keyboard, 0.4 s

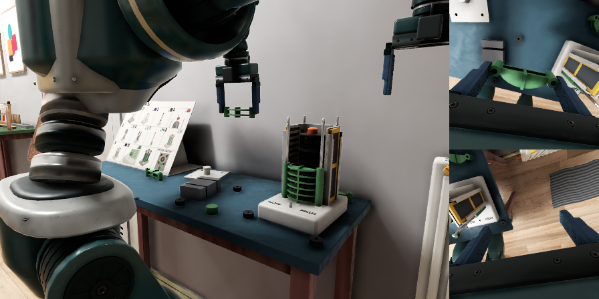R 358 -16 520, 0 100 0, 75 0 -66, 108. L 38 31 801, 5 99 8, 82 0 -58, 99. Base. Camera 285, 0 18 98, 100 0 0

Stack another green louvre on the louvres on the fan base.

L> d68 r45 s74 e3 x3
